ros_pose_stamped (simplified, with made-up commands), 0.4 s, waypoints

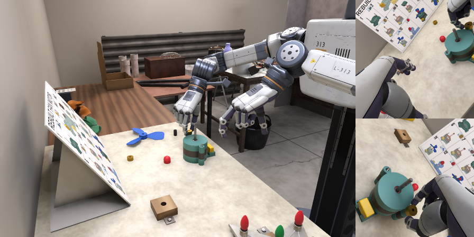R 585 -154 82, 3 -2 -100, 87 50 2, 12, tips 14 28 124, 15 65 125, 7 44 69, -9 40 61, -21 39 55. L 528 73 162, 0 0 -100, -94 34 0, 96, tips 15 11 123, 24 -104 125, 6 -104 125, -10 -40 66, -21 -39 60. Base. Camera 942 578 462, -36 -85 -38, -92 40 -2
right_pose: {position: {x: 0.5849, y: -0.1536, z: 0.0820}, orientation: {x: 0.500, y: 0.866, z: -0.001, w: 0.018}}
right_gripper: {position: 0.0118}
right_thumb: {thumb_x: 0.0139, thumb_y: 0.0276, thumb_z: 0.1239}
right_index: {index_x: 0.0152, index_y: 0.0651, index_z: 0.1253}
right_middle: {middle_x: 0.0066, middle_y: 0.0437, middle_z: 0.0687}
right_ring: {ring_x: -0.0094, ring_y: 0.0397, ring_z: 0.0613}
right_little: {little_x: -0.0213, little_y: 0.0394, little_z: 0.0553}
left_pose: {position: {x: 0.5281, y: 0.0731, z: 0.1620}, orientation: {x: -0.574, y: 0.819, z: 0.001, w: 0.001}}
left_gripper: {position: 0.0960}
left_thumb: {thumb_x: 0.0149, thumb_y: 0.0107, thumb_z: 0.1234}
left_index: {index_x: 0.0239, index_y: -0.1044, index_z: 0.1248}
left_middle: {middle_x: 0.0058, middle_y: -0.1041, middle_z: 0.1253}
left_ring: {ring_x: -0.0098, ring_y: -0.0401, ring_z: 0.0658}
left_little: {little_x: -0.0214, little_y: -0.0392, little_z: 0.0597}
base: {forward: 0.0000, left: 0.0000, turn_left: 0.000}

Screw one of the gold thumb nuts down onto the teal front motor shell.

right_pose: {position: {x: 0.5858, y: -0.1523, z: 0.0829}, orientation: {x: 0.436, y: 0.900, z: 0.003, w: 0.015}}
right_gripper: {position: 0.0000}
right_thumb: {thumb_x: 0.0154, thumb_y: 0.0346, thumb_z: 0.1231}
right_index: {index_x: 0.0166, index_y: 0.0564, index_z: 0.1238}
right_middle: {middle_x: 0.0066, middle_y: 0.0437, middle_z: 0.0733}
right_ring: {ring_x: -0.0102, ring_y: 0.0404, ring_z: 0.0649}
right_little: {little_x: -0.0210, little_y: 0.0394, little_z: 0.0589}
left_pose: {position: {x: 0.5285, y: 0.0732, z: 0.1626}, orientation: {x: -0.574, y: 0.819, z: 0.001, w: 0.001}}
left_gripper: {position: 0.0958}
left_thumb: {thumb_x: 0.0151, thumb_y: 0.0108, thumb_z: 0.1234}
left_index: {index_x: 0.0239, index_y: -0.1045, index_z: 0.1250}
left_middle: {middle_x: 0.0058, middle_y: -0.1043, middle_z: 0.1253}
left_ring: {ring_x: -0.0098, ring_y: -0.0401, ring_z: 0.0657}
left_little: {little_x: -0.0212, little_y: -0.0392, little_z: 0.0598}
base: {forward: -0.0007, left: 0.0000, turn_left: 0.000}
